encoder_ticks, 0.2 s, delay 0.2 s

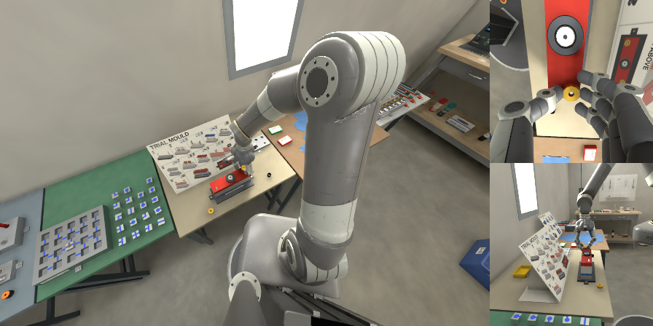R joints -17 25 20 125 -25 38 -1, 416 245 138, 0 0 -100, 77 64 0, 24, tips 0 -24 176, 30 18 177, 0 23 179, -30 18 177. Torso joints 866. Base. Camera 7 168 860, 51 9 -85, 17 -99 0
1860,2334,2278,3466,1758,2478,2032,24,0,-24,176,30,18,177,0,23,179,-30,18,177,866,0,0,2048

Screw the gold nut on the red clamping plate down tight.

1738,2322,2138,3466,1874,2466,2523,8,0,-16,174,30,17,176,0,15,177,-30,17,176,866,0,0,2048
